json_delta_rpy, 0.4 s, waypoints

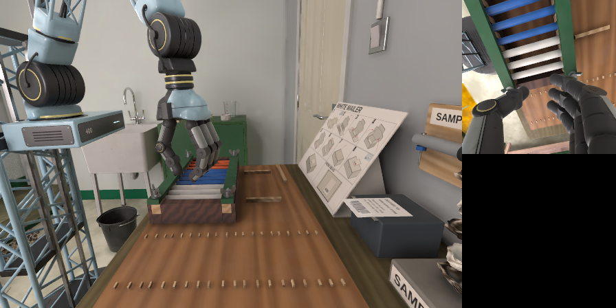R 510 -285 147, 1 -1 -100, 92 -39 1, 37, tips 0 -32 176, 30 28 178, 0 29 178, -30 29 178. Camera 596 -820 322, 3 96 -27, 100 -4 -5

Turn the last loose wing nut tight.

{"arm": {"position": {"x": -51.3, "y": 6.1, "z": -3.1}, "rotation": {"roll": 0.3, "pitch": 0.7, "yaw": 22.4}, "thumb": {"thumb_x": 0.0, "thumb_y": 0.0, "thumb_z": -0.1}, "index": {"index_x": 0.0, "index_y": -0.3, "index_z": -0.1}, "middle": {"middle_x": 0.0, "middle_y": 0.2, "middle_z": -0.1}, "ring": {"ring_x": 0.0, "ring_y": 0.6, "ring_z": -0.1}}}
